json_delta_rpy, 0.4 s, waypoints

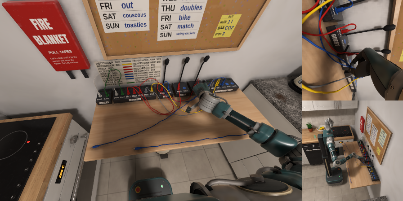R 557 -385 1002, 33 -59 -73, 94 26 22, 0, tips 13 36 125, 16 57 126, 7 45 63, -10 43 56, -22 42 51. Base. Head -7 52. Camera 127 -15 1528, 62 -7 -78, -12 -99 0

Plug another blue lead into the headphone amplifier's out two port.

{"arm": {"position": {"x": 52.3, "y": 1.0, "z": -8.7}, "rotation": {"roll": 0.9, "pitch": 0.5, "yaw": 0.2}, "thumb": {"thumb_x": 2.0, "thumb_y": 10.6, "thumb_z": -3.8}, "index": {"index_x": 1.2, "index_y": -9.8, "index_z": -3.3}, "middle": {"middle_x": -0.1, "middle_y": -0.6, "middle_z": 0.6}, "ring": {"ring_x": -0.1, "ring_y": 0.1, "ring_z": -0.4}, "little": {"little_x": 0.3, "little_y": 0.0, "little_z": 0.1}}}
